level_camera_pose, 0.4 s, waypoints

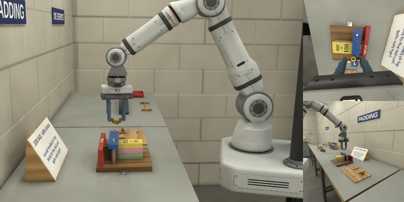R -124 334 1294, -1 100 0, -97 -1 -23, 43. Base. Camera 502, 0 20 98, 100 -1 0
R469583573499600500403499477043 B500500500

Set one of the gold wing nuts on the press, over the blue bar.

R469585555499600499405499469033
